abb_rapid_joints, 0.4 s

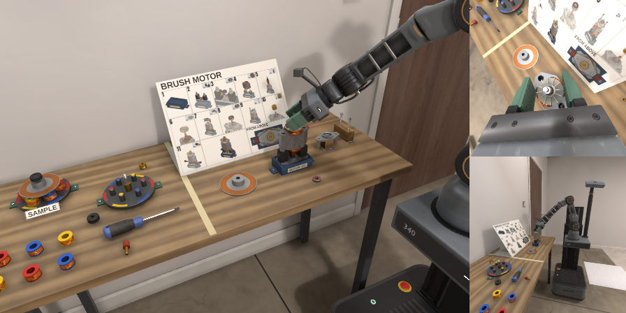R joints 71 11 123 85 32 66, 304 -413 168, 68 -38 -63, -49 -87 -1, 49. Torso joints 433. Base. Camera 777 345 634, -29 -78 -56, -92 39 -6
MoveAbsJ [71.2,11.4,123.3,85.3,31.6,66.3], vmax, fine, tool0;
g_MoveTo 48.5;
Set_torso [433.3];
Set_base [0.0,0.0,0.0];

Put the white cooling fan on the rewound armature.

MoveAbsJ [71.2,11.6,123.2,84.5,31.4,67.1], vmax, fine, tool0;
g_MoveTo 60.5;
Set_base [-0.1,0.0,0.0];
